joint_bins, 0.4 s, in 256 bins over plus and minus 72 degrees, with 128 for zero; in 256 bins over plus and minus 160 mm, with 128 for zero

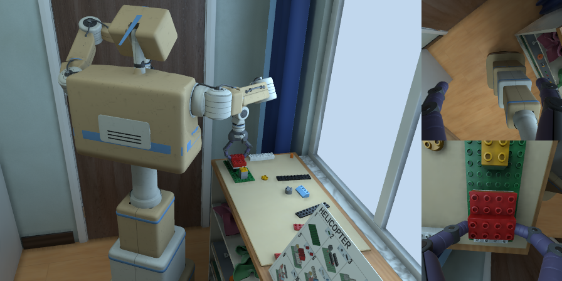R joints 86 26 -115 78 -64 1 21, 425 -273 935, -1 -2 -100, -53 85 -1, 56, tips 0 -37 140, 0 36 139. L joints 120 19 -105 103 -80 27 -98, 374 167 1181, 0 0 -100, 0 -100 0, 126, tips 0 75 146, 0 -74 147. Torso joints 650. Base. Camera -1139 -611 1857, 85 26 -46, 30 -95 3

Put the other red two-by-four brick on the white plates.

126 128 128 126 129 127 127 85 128 128 128 128 128 128 128 128 128 128 128 128 128 255 128 128 128 128 128 128 128 128 128 128
